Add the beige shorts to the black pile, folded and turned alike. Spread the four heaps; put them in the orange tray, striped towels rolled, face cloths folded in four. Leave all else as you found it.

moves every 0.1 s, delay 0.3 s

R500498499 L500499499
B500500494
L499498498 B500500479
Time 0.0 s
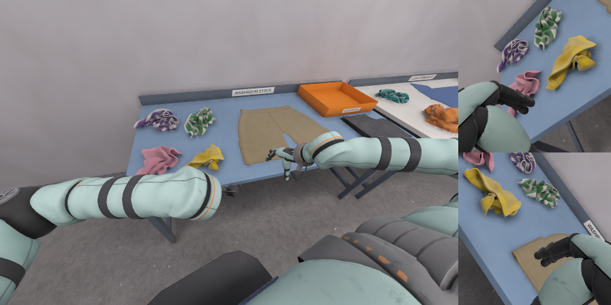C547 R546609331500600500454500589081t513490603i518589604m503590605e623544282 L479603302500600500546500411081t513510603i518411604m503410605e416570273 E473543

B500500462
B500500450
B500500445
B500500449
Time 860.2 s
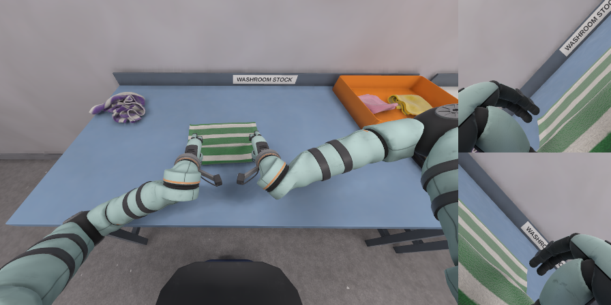C553 R520605332497588548494452587056t513505605i518573605m503573605e591548295 L474605329497588548506548413056t513495605i518426605m503426605e410606267 E500540

R500509497501500500500 L500509497501500500500
R500511497502500500500 L500511498502500500500
R500511498 L500512498
R500513499 L500513499
R500513500e496507501 L500513500
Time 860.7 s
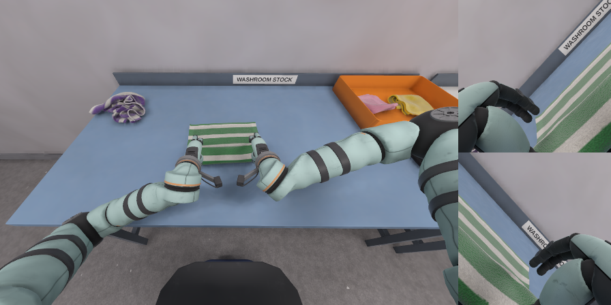C553 R520608331497587549494451587056t513505605i518573605m503573605e591550295 L474608328497587549506549413056t513495605i518426605m503426605e409606266 E500540

R500508500 L500507500
R500502499 L500502500
hold
hold
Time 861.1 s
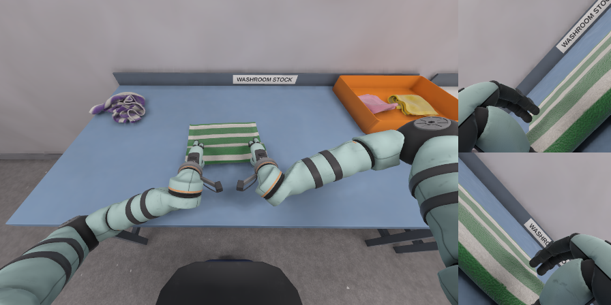C553 R520614331497587550494450586056t513505605i518573605m503573605e590555295 L474614328497587550506550414056t513495605i518426605m503426605e408607264 E500540

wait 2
R500499500t500504500i500494500m500494500 Lt500495500i500506500m500506500
R500500500t500510500i500488500m500489500 L500499500t500490500i500511500m500511500
R500500501t500510500i500488500m500488500 L500500500t500489500i500512500m500512500
Rt500510500i500495500m500495500 L500500500t500490500i500505500m500505500
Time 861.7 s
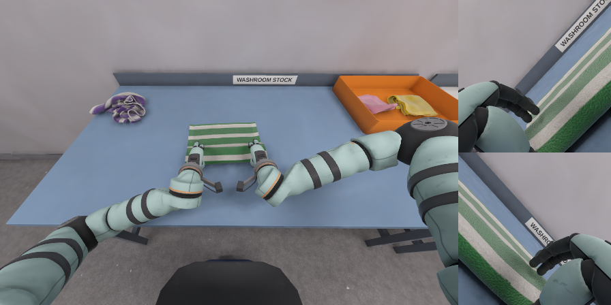C553 R520615331497587550494450587055t513506605i518573605m503573605e590555295 L474615329497587550506550413056t513495605i518426605m503426605e407607264 E500540

R500499500t500503500i500496500m500495500 L500499500t500497500i500505500m500505500
Rt500504500 L500499500t500497500
R500500499t500506498i499494499m500496499 Lt500494499i500505500
R500500500t501521494i499486497m500492498 L500500500t501479494i499514496m500507498
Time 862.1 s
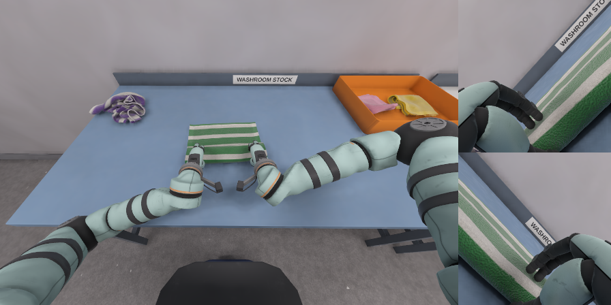C553 R520615332497587550494450587035t513515605i518562605m504562605e590556295 L474615329497587550505550413035t513485605i518437605m503437605e407607264 E500540

R500500500t502527491i499481495m500490497 Lt503469489i499520494m500511497
Rt501516495i500488497m500493498 L500500500t502479493i500514496m500509498
R500500500t500505500i500495499m500496500 L500500500t500493499i500506499m500504500
Rt500500501i500496499m500498500 Lt500498500i500504499
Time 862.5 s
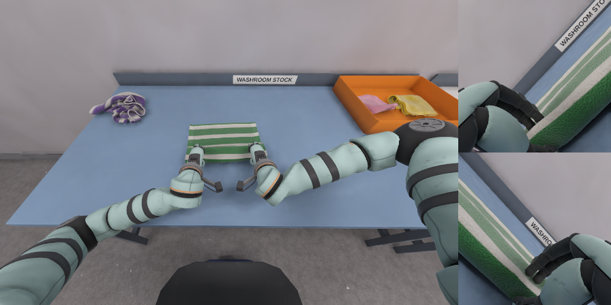C553 R520616332497587550494450586022t513523603i517556604m504558605e589556295 L474616329497587550505550413023t513478604i518443605m503441605e407607264 E500540

Rt500499501i500497500 Lt499500501i500503500
Rt500499501i500498500m500498500 Lt499501501m500502500
Rt500498500 Lt499502501i500502500m500501500
Rt499498500i500499500 L500500500
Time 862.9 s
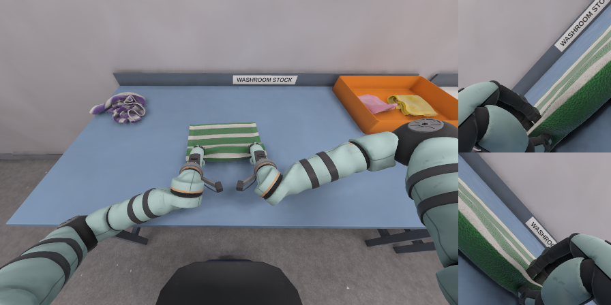C553 R520616333497587550494450586010t513530603i517552604m503554604e589556295 L474616330497587550505550414009t514469602i517448604m503447604e407607265 E500540

Rt499499500 Lt499502500i500501500m500501500
Rt499499500m500499500
Ri500501500 Lt499502500
Li500501500
Le497495506
Rt500500501 Li500500501e492482517
Lm500500501e489469526
Le490462530
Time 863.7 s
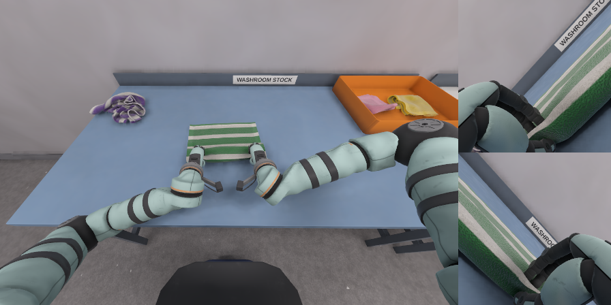C553 R520616333497587550494450586015t513525604i518552605m503553605e589556295 L474616330497587550505550413014t513475604i518448605m503447605e407607265 E500540

Le493460530
Li500500499e497459528
Le501458527
Lm500501499e503467520
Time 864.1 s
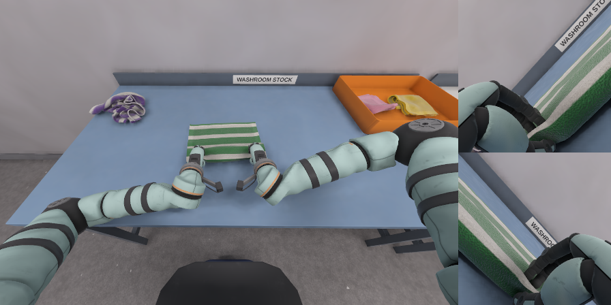C553 R520616333497587550494450586016t513524605i518552605m503553605e589556295 L474616330497586550506551414015t513475604i518448606m503447606e403595274 E500540

hold
hold
hold
R500495502496500500500 L500495501495500500500
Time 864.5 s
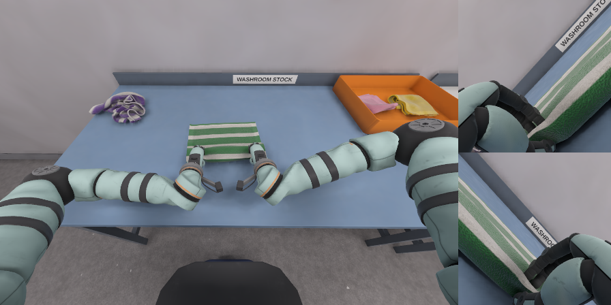C553 R520616332497587550494450586016t513525605i518552605m503553605e589556295 L474616330497586550506551414015t513475604i518447605m503447606e403579285 E500540

R500492504491500499500 L500491504491500500500e499485506
R499490505490500499500 L500490505490500499500e499482507
R499490505490500499500 L500490504490500499500
R500490504489500499500e499479500 L500489504489500499500
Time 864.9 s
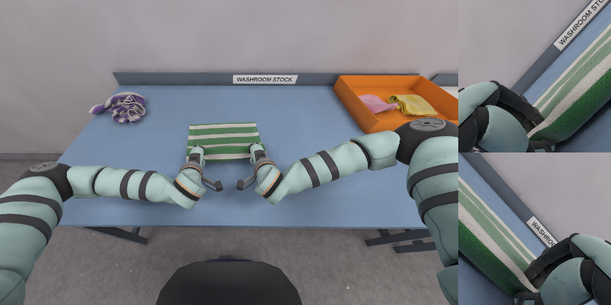C553 R520615333497588548494452588016t513525605i518552605m503553605e590555295 L474615330497588547506547412015t513475604i518447605m503447605e403577285 E500540

R500489504489500500500e500479499 L500489505489500500500
R500490506489500500500 L499491507489500500500
R500491509488500499500 L499492508488500499500
R499491510488500499500 L500491510488500499500
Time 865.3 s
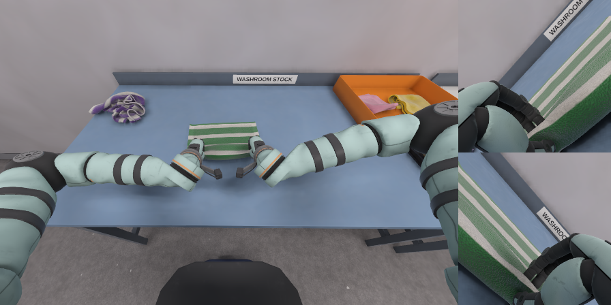C553 R520612335498594533494467594015t513525605i518552605m503552605e590546295 L474612332498595533506533406015t513475604i518447605m503447605e402570287 E500540

R499492509488500499500 L499491510488500499500
R499492509488500499500 L499492509488500499500
R499492509489500499500 L500492509489500499500
R500494510489500500500 L500495510489500499500
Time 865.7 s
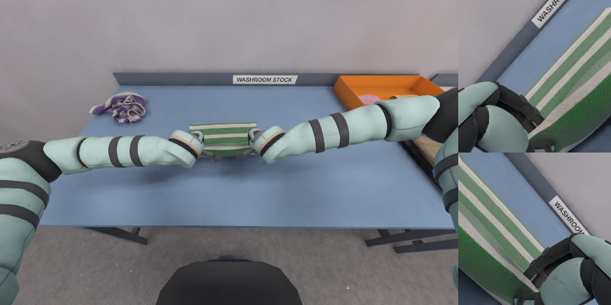C553 R520609338499599515494485599015t513525605i518552605m503552605e589539295 L474609335499599515506515401015t513475604i518447605m503447605e402564290 E500540

R500498511489500500500 L499497510490500499500
R499499511490500499500 L499499511490500499500
R499499511490500499500 L499500511490500500500
R500499511490500499500 L499499511490500500500
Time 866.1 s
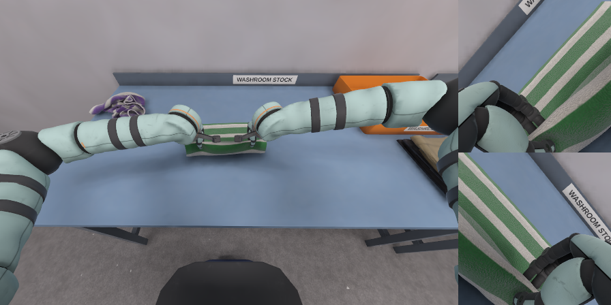C553 R519607342500600497493503600015t513525605i518552605m503552605e587535295 L474607339500600497507497400015t513475604i518447605m503448605e404560291 E500540

R500500509491500500500 L500499509491500499500
R500499505495500500500 L500499505495500499500
hold
L500498499500500500500
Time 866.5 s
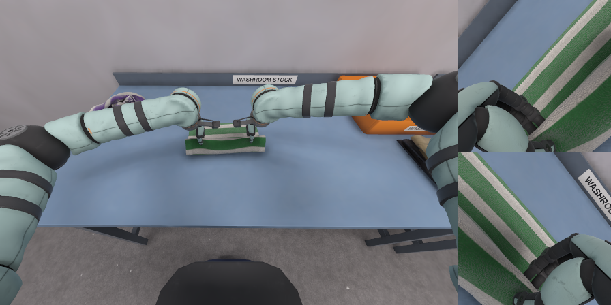C553 R519607347502598481494519598015t513525605i518552605m503552605e582535297 L473607344501598481507481402015t513475604i518447605m503448605e408558293 E500540

hold
hold
hold
hold
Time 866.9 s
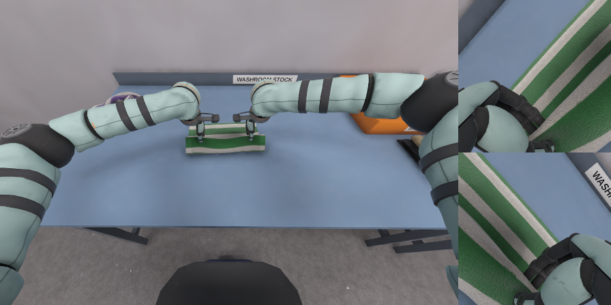C553 R519607348502597476493524597015t513525605i518552605m503552605e581536297 L473607345502597476506476403015t513475604i518447605m503448605e409558294 E500540

hold
L500499499
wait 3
R500500504496500500500 L500499503496500500500
R500501508492500499500 L499501508492500500500
R499502509491500499500 L499502510492500500500
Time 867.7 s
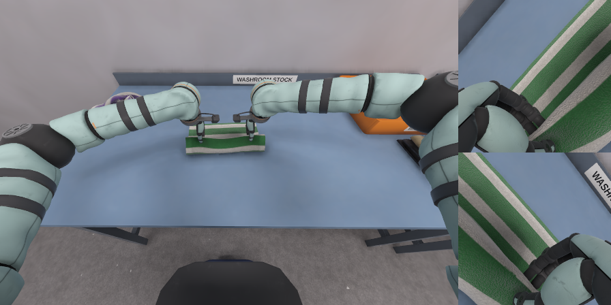C553 R519607348502597476494524597015t513525605i518552605m503552605e581536297 L473608346502597476506476403015t513475604i518447605m503448605e409559294 E500540

R499502509491500500500 L499502509492500500500
R500501509491500500500 L499501508491500499500
R500501508492500499500 L500501508491500499500
R499502508493500499500 L500502509492500500500
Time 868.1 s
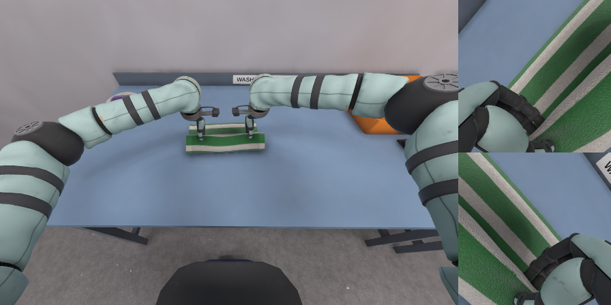C553 R519608352503594465494535593015t513525605i518552605m503552605e577538299 L473609349502594465506465406015t513475604i518447605m503448605e413559295 E500540

R499503509493500500500 L499503509493500500500
R500504509492500500500 L499504509493500499500
R499504508493500499500 L500504508493500500500
R499504506496500499500 L500503506496500500500
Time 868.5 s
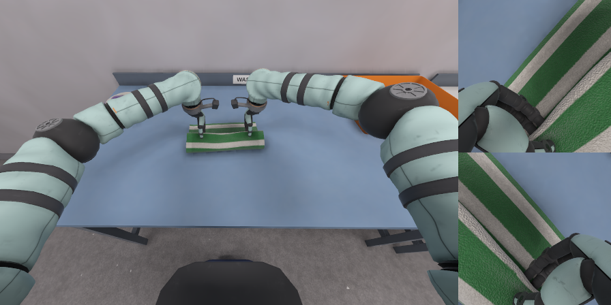C553 R519610356503588453494547588015t513525605i518552605m503552605e569543301 L472610353503588452506452412015t513475604i518447605m503448605e420559298 E500540

R500504503498500500500 L499503504498500500500
R500502500499500500500
R501499499
hold
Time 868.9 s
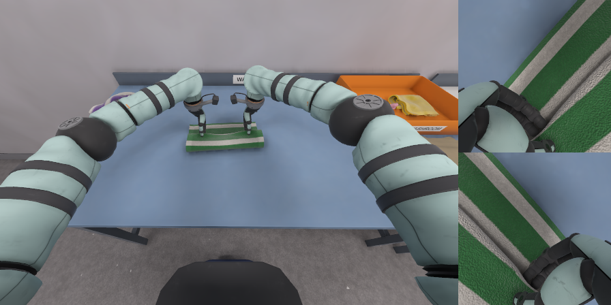C553 R518612359504583445494555583015t513525605i518552605m503552605e559549302 L472612356504583445505444417015t513475604i518447605m503448605e428559299 E500540

hold
hold
hold
R501498497
hold
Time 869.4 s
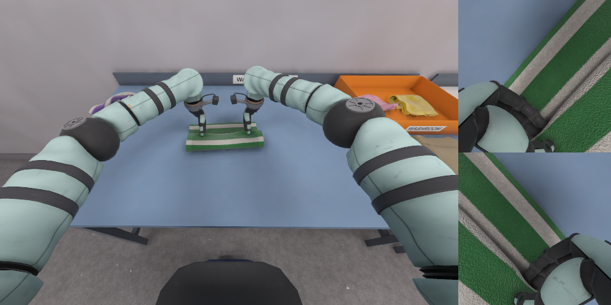C553 R518613360504583444494556583015t513525605i518552605m503552605e556550302 L472613357503583444505444417015t513475604i518448605m503448605e430560300 E500540

L501498497
hold
hold
hold
R500498498501500500500t500498500i500502501m500502501 L500498499501500500500t500502501i500499501m500498501
